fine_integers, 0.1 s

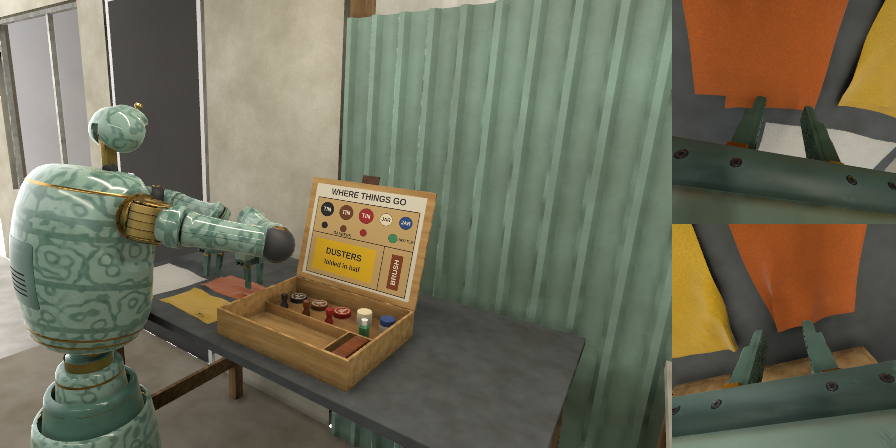R 445 -197 65, 3 0 -100, 100 8 3, 40. L 441 32 44, -17 -2 -99, -98 -8 17, 40. Base. Camera -424 -1270 599, 74 63 -23, 65 -76 4
44484,-19739,6538,21179,22889,332,3957,44078,3200,4394,22197,-20362,-1695,3956,0,0,0

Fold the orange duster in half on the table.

44558,-19644,6683,21257,23002,101,3957,44374,3206,4333,21995,-20174,-2054,3956,5,10,0
